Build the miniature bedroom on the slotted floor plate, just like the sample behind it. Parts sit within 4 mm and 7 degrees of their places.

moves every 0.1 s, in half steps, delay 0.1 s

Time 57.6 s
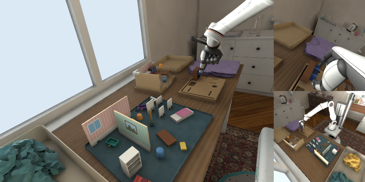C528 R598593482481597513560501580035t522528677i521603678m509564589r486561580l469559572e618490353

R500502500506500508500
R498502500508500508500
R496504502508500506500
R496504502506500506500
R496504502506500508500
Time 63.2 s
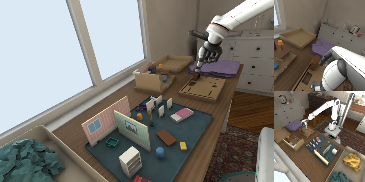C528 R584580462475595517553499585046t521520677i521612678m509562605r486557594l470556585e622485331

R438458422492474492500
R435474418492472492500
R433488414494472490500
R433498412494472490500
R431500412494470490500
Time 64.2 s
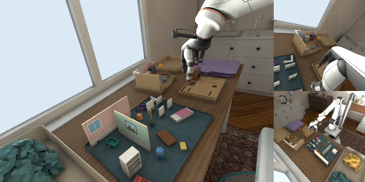C528 R550570415491600502504498600046t521520677i521613678m509562605r486557594l470556585e637486315

R435504410498470490500
R437504410498470490500
R437504408498468488500
R435504406498468488500
R437502406500468490500
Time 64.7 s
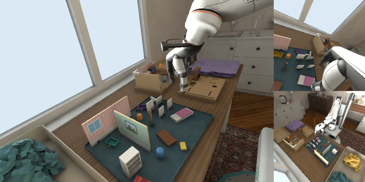C528 R533570389503600502476498597046t521520677i521613678m509562605r486557594l470556585e638486320

R441504406500468490500
R443504404500470490500
R441504402502470490500
R441504400502470492500
R443504400502470492500
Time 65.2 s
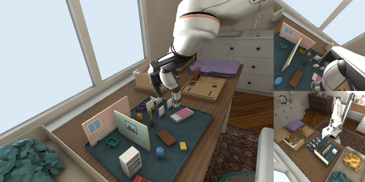C528 R518570363513599509449499586046t521520677i521613678m509562605r486557594l470556585e631485325

R445506402504470492500
R445514404504472492500
R447522406504474492500
R451538410504474494500
R455552414504474496500
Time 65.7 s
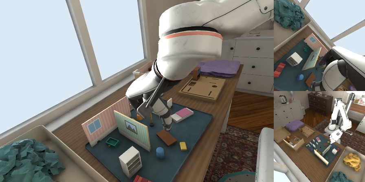C528 R503572337518597519428500570046t521520677i521613678m509562605r486557594l470556585e617485324

R457566419504476496500
R460572425504478496500
R462574431504480498500
R470570443502484498500
R483564465500490500500
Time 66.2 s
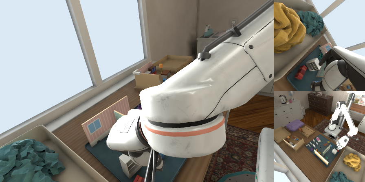C528 R491588315518594529415500553046t521520677i521613678m509562605r486557594l470556585e601489317

R492552488
R498532498
hold
hold
hold
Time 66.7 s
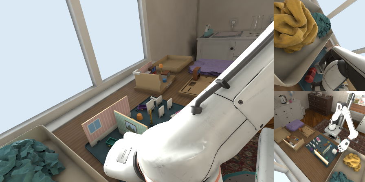C528 R489599311517594530413500549046t521520677i521613678m509562605r486557594l470556585e594491314

hold
hold
R504502502
hold
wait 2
R500514500
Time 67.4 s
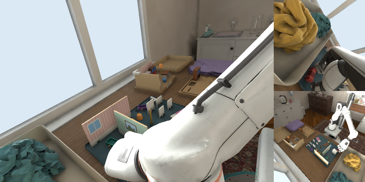C528 R489599311517594530413500549046t521520677i521613678m509562605r486557594l470556585e595491314

R502528500
R502536502
R502536500
R502530500
R502522500
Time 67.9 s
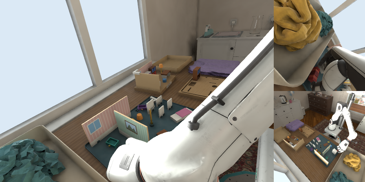C528 R489606311517594530413500549046t521520677i521613678m509562605r486557594l470556585e592492313

R502512502
hold
hold
hold
R502502500t500504500i500497500
Rt500506500i500495500
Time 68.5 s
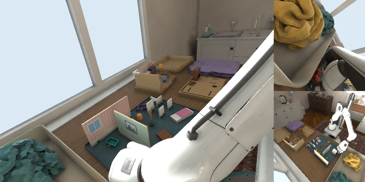C528 R489609311517594530413500549046t521520677i521613678m509562605r486557594l470556585e591493312

Rt500506500i500495500
Rt500505500i500495500
Rt500504500i500495500
Rt500504500i500495500
Ri500497500r500500499
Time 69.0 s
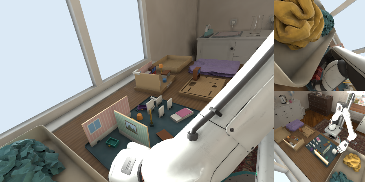C528 R489609311517594530413500549035t521527677i521606678m509562605r486557594l470556585e591493312

Rt501508499i501492499m500500497r500500497l500500497
Rt502514497i502486497m500499495r500500496l501500496
Rt501515497i502485497r500500496l501501496
Rt501516497i502484497m500500495r500500496l501501496
Rm500500495r500500496l501501497
Rm500500496r500501496l501501497
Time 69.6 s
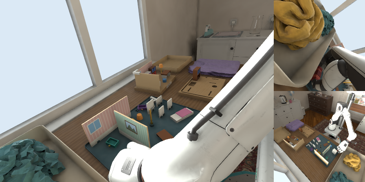C528 R489609311517594530413500549033t522528676i522604678m509561598r486557588l470557579e591493312

Rm500500496r500501496l500501497
Rm500500496r499501496l500501497
R502496500m500500496r499501496l500501497
R502478500m500501497l500501497
R504456502m500501497r500502498
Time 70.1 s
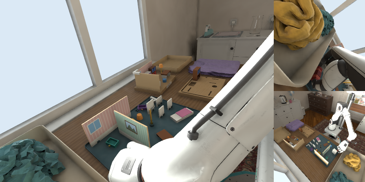C528 R489608311517594530413500549033t522528676i522604678m509561592r486558582l470558574e591493312

R514436512500510500500
R529426525500524500500m500502499r500502499
R553434544500538500500
R570452558500550500500
R574466566500556498500
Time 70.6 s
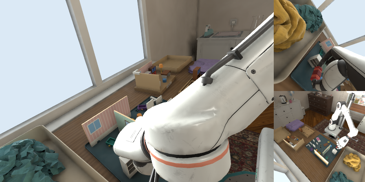C528 R498591317521594525425499566035t522528676i522604678m509564589r486560580l469559572e600489316

R570472570502558496500
R560484576502556496500
R552494578502556496500
R547500580502558496500
R541502579502556496500
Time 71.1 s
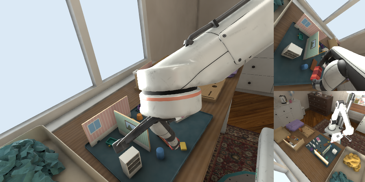C528 R514585337531595509469501595035t522528676i522604678m509564589r486560580l469559572e604488321

R537504579502556496500
R535504581502558496500
R531504579502556498500
R531506579502556498500
R532506577502556498500
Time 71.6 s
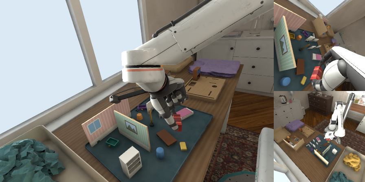C528 R523585357532594492522501598035t522528676i522604678m509564589r486560580l469559572e598489325

R530506577502556498500
R528506575502556498500
R528506575500556496500
R528506571500556498500
R530506573502556498500
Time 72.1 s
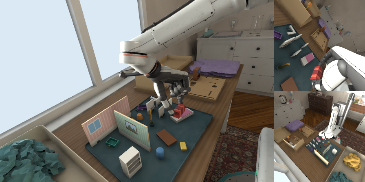C528 R530586376524594476569501572035t522528676i522604678m509564589r486560580l469559572e590492335

R532504569500554498500
R534504567500554498500
R536504565500554498500
R540504563500556498500
R542502559500556500500
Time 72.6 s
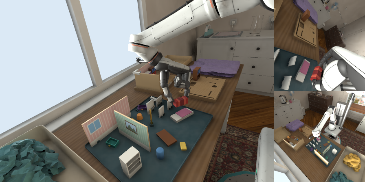C528 R538587395509594467596501527035t522528676i522604678m509564589r486560580l469559572e586497349

R544502557500554500500
R548502556500554498500
R550502554500554498500
R550502552502554500500
R552502552502554500500
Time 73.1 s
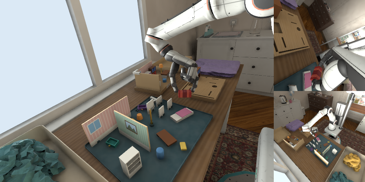C528 R549587411491594467597500474035t522528676i522604678m509564589r486560580l469559572e589501362

R552500550500554500500
R552500552500554500500
R552502550500554500500
R552500550500556500500
R552500552500554500500
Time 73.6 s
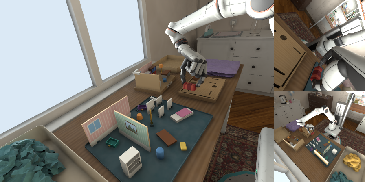C528 R562586426476594476570500429035t522528676i522604678m509564589r486560580l469559572e598503372

R556500554500554500500
R554502552500554500500
R554500554502556500500
R554500556502556500500
R554500558502554500500
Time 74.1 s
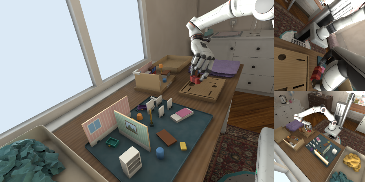C528 R576586442467594491523499403035t522528676i522604678m509564589r486560580l469559572e609506381

R556500560502554500500
R556500564502554500500
R556500572504556500500
R554502578504556500500
R553506582504554500500
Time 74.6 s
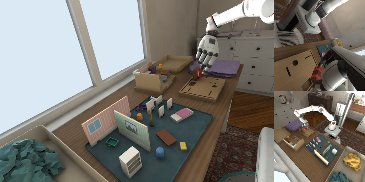C528 R591586462468594509471499404035t522528676i522604678m509564589r486560580l469559572e621510387

R551516582504550500500t502516497r499501499
R536542561504538502500
R521568537506524500500
R508570514506512500500
R500554502
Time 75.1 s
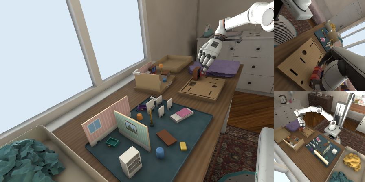C528 R602597479473594519439499420034t522529676i522604678m509564589r485561580l469559572e629519395

R498528498
R498510496
hold
hold
R498502498
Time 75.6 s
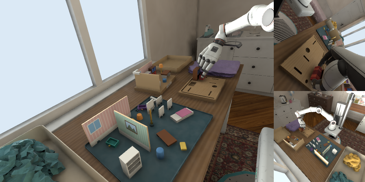C528 R602602480473594521439500421034t522529676i522604678m509564589r485561580l469559572e629519395

hold
R498502496
R498500494
R498500496
hold
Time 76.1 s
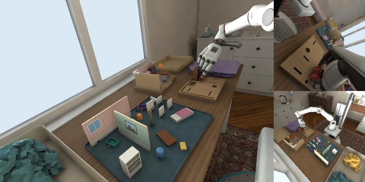C528 R601602479473594521439500421034t522529676i522604678m509564589r485561580l469559572e629519395

hold
hold
R496504500504502500500
R492506502506502500500
R490502502
R494500502
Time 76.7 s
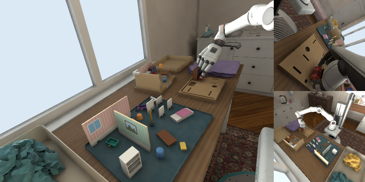C528 R600603480473593523438502421034t522529676i522604678m509564589r485561580l469559572e629518394

R496502502
R496502502502500502500
R496500502504500504500
R498500500504500506500
R498502500506500508500
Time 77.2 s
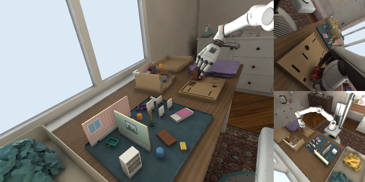C528 R598603481471593525438502421034t522529676i522604678m509564589r485561580l469559572e628518394

R498504500508500508500
R496502500506500506500
R494502500506500506500
R496504502506500508500
R496502502506500508500
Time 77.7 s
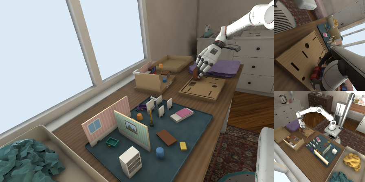C528 R597603482465589529438502421034t522529676i522604678m509564589r485561580l469559572e629517393

hold
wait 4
R502500498
hold
hold
hold
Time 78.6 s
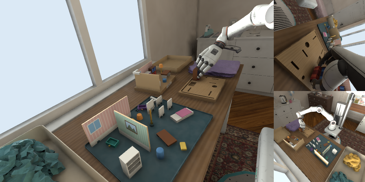C528 R597603483462587531438501421034t522529676i522604678m509564589r485561580l469559572e630517393

Rt500508499i500492499
Rt500501500i500499500
Rt500499500i500501500
Rt500499500i500501500
Rt500498500i500502500
Rt500497500i500502500
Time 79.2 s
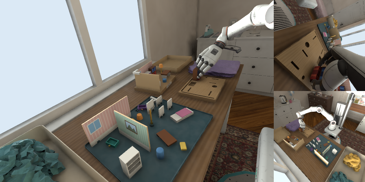C528 R597603483462587531438501421038t522527677i522606678m509564589r485561580l469559572e630517393

Rt500496500i500503500
Rm500499505r500499502l501498503
Ri500502500m500498510r500499505l501497508
Rt499499500m500498511r501498505l499499506
Rm500500508r501498508l500499503
